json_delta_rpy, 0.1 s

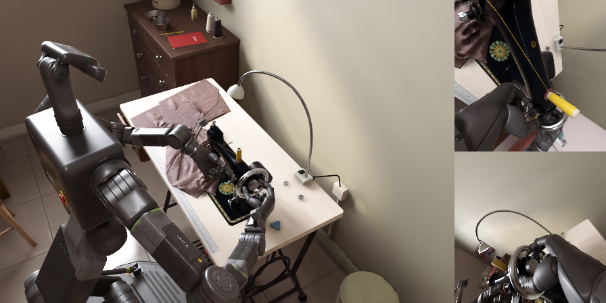R 441 -256 975, 26 97 -1, 97 -26 0, 44, tips 14 17 125, 24 76 125, 6 76 125, -10 40 66, -21 39 60. L 428 -145 967, 15 -99 3, -36 -2 93, 14, tips 15 -27 124, 15 -67 126, 6 -44 74, -10 -40 66, -21 -39 60. Base. Camera -204 -904 1967, 47 57 -67, 77 -63 0

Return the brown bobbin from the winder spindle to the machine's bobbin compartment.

{"left": {"grip": 0.07, "thumb": {"thumb_x": 0.0, "thumb_y": -4.0, "thumb_z": 0.0}, "index": {"index_x": 0.0, "index_y": 3.0, "index_z": 0.0}}}
